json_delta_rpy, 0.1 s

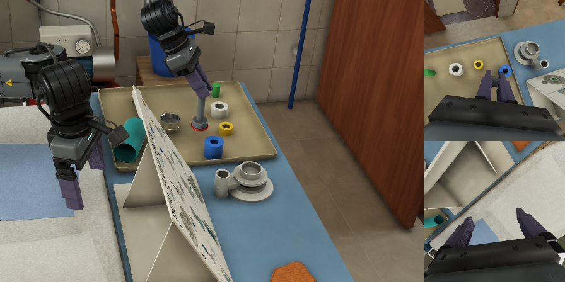R 463 -61 240, 6 13 -99, 37 -92 -10, 94. L 353 454 154, 52 23 -82, 40 -92 0, 17. Base. Camera 1155 -758 1030, -44 69 -58, 81 58 8

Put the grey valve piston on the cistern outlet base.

{"left": {"position": {"x": 18.6, "y": -7.0, "z": 5.4}, "rotation": {"roll": 0.4, "pitch": -0.1, "yaw": -0.6}, "grip": 0.00}}
